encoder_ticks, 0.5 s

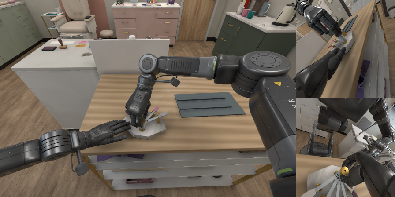R joints 99 22 -102 84 134 -79 -90, 402 -27 92, 0 -1 -100, -82 58 -1, 21, tips 15 28 124, 24 64 125, 6 65 125, -9 41 57, -21 40 52. L joints 61 61 -84 130 -136 38 -154, 366 108 -5, 12 -15 -98, -58 79 -19, 31, tips 56 -104 75, 27 -144 95, 4 -155 100, -18 -145 97, -39 -121 88. Torso joints 284. Camera 97 -10 518, 71 -10 -70, -13 -99 1
3175,2295,885,3005,3575,1148,1024,21,15,28,124,24,64,125,6,65,125,-9,41,57,-21,40,52,2739,2748,1092,3528,502,2478,299,31,56,-104,75,27,-144,95,4,-155,100,-18,-145,97,-39,-121,88,284

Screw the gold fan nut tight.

3328,2437,708,3291,3410,1645,1699,7,17,44,119,22,56,122,6,58,122,-10,43,56,-21,41,51,2746,2737,1086,3521,522,2505,292,15,56,-104,75,27,-142,97,4,-141,114,-17,-141,102,-39,-122,86,284
